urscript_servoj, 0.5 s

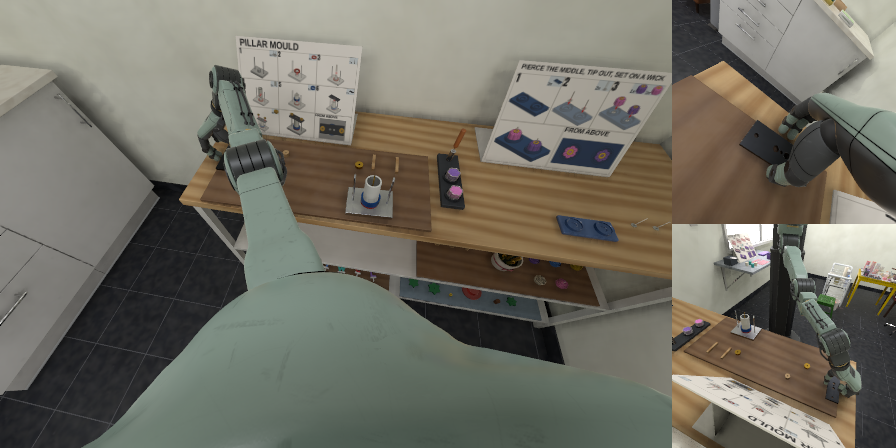R joints -12 69 27 25 -82 -60, 809 243 24, -5 -13 -99, 31 94 -14, 60, tips 20 16 149, 31 96 150, 8 95 149, -13 49 80. Torso joints 485. Camera 97 -13 629, 51 -10 -86, -19 -98 0
servoj([-0.2080, 1.2035, 0.4756, 0.4371, -1.4274, -1.0551])
rq_move(121)
set_thumb([0.020, 0.016, 0.149])
set_index([0.031, 0.096, 0.150])
set_middle([0.008, 0.095, 0.149])
set_ring([-0.013, 0.049, 0.080])
set_torso([0.485])

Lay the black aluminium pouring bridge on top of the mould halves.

servoj([-0.2092, 1.2068, 0.4687, 0.4453, -1.4200, -1.0565])
rq_move(128)
set_thumb([0.019, 0.017, 0.149])
set_index([0.031, 0.093, 0.150])
set_middle([0.008, 0.092, 0.149])
